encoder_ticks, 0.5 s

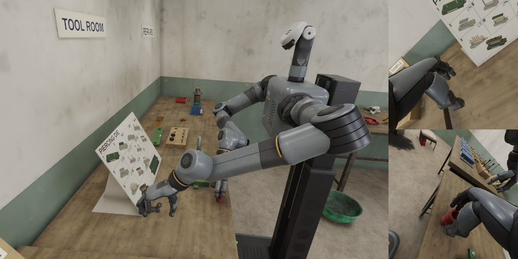R joints 53 21 -87 116 31 -57 35, 310 196 53, 0 1 -100, 22 98 1, 52, tips 17 12 124, 27 80 125, 6 81 124, -13 40 67. L joints 30 105 -62 120 47 -28 62, 520 421 113, 0 0 -100, -100 -4 0, 65, tips 17 -6 123, 27 -87 125, 6 -87 125, -13 -40 66. Torso joints 686. Base. Camera 385 976 633, 7 -92 -38, -99 -10 6
2648,2284,1063,3369,2402,1400,2443,52,17,12,124,27,80,125,6,81,124,-13,40,67,2392,3238,1341,3413,2579,1733,2754,65,17,-6,123,27,-87,125,6,-87,125,-13,-40,66,686,0,0,2048

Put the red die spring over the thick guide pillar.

2648,2284,1063,3369,2402,1399,2443,34,17,22,124,26,71,125,6,72,124,-13,40,67,2392,3238,1341,3413,2579,1733,2754,65,17,-6,123,27,-87,125,6,-88,124,-13,-40,66,686,0,0,2048
